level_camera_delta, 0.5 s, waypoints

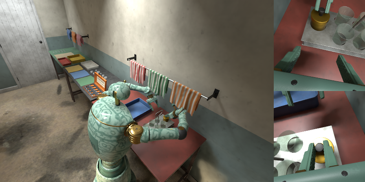R 325 974 1042, -44 71 55, 78 -1 63, 18. L 221 967 1147, 43 71 -55, -78 -1 -63, 80. Base. Camera 1084, 1 55 84, 100 -2 0

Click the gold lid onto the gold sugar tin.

R500511499498500500490 L501500500 B500500500
